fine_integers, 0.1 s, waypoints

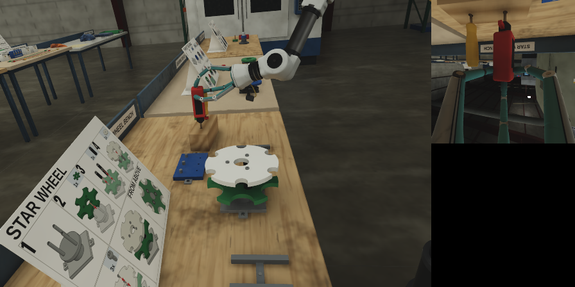R 679 -431 218, 94 -15 -30, 28 84 46, 37, tips 0 -28 202, 26 17 198, -12 10 195. Base. Camera 428 548 515, 18 -87 -45, -98 -16 -9
67914,-43111,21756,6170,17730,2378,3692,0,-2844,20156,2605,1654,19803,-1192,957,19507,0,0,0

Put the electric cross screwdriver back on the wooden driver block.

67887,-43100,21905,6092,17790,2398,2220,0,-1628,19860,943,534,19300,-419,517,19205,9,23,0
